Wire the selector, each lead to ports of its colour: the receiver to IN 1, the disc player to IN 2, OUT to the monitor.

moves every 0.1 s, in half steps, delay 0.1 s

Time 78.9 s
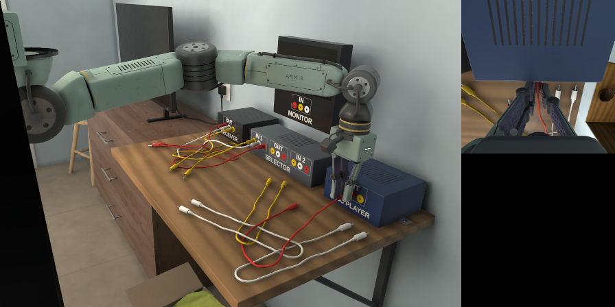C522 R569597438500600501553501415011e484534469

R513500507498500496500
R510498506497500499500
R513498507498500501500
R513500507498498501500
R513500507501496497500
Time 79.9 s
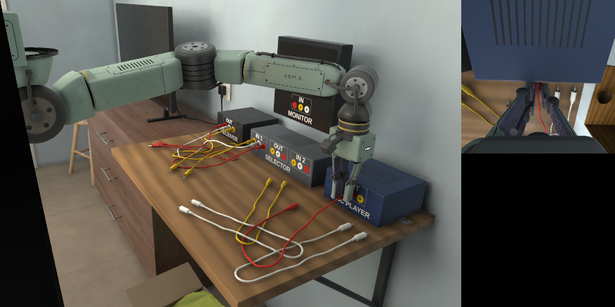C522 R569597439502600502554500416011e484534470

R514500511501508497500
R515500508496506502500
R515500508498500501500
R515502508499496498500
R514502506501494497500
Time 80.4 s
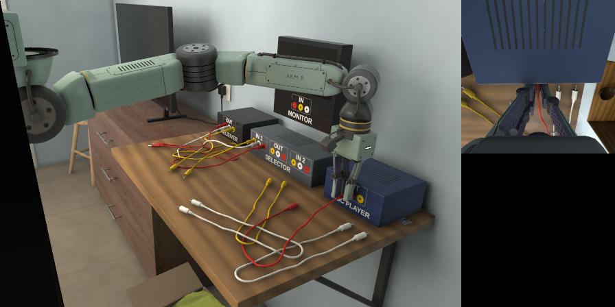C522 R569597439500600500551500414011e484535469

hold
hold
R506502504
R501502502
R500502500
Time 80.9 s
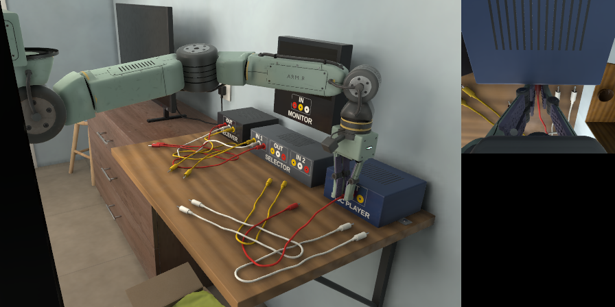C522 R570597439500600501553500415011e485535469

hold
hold
hold
R500502500500500500517
hold
hold
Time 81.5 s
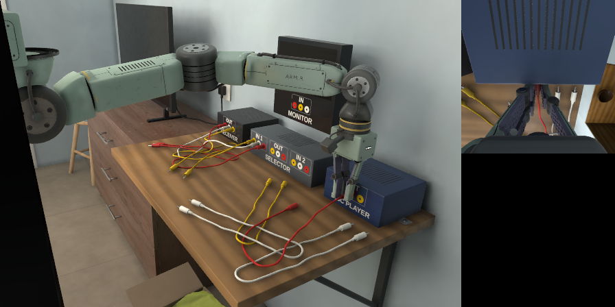C522 R569597439501600501553500415011e484535470

hold
hold
hold
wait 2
R499486498e496488500
R494472496e494476501
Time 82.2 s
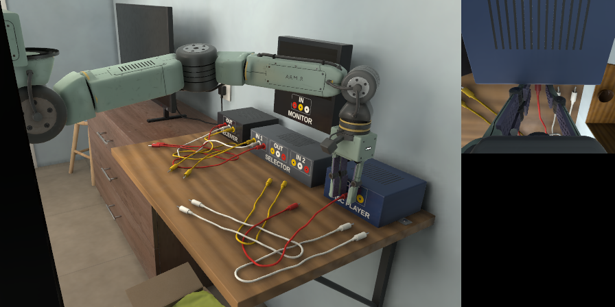C522 R569597439501600501553500415028e484535470

R484450490
R473440478
R472446454
R477470433498502501500
R499496431
